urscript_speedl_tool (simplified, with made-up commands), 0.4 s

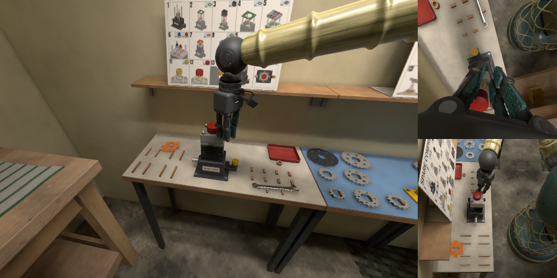R 59 288 451, 0 100 1, -71 0 -71, 19. Camera 509, 0 57 82, 100 0 0

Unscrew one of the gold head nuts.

speedl(in_tool([-0.017, 0.038, 0.000, -0.01, 0.01, 1.93]), a=5)
rq_move(211)
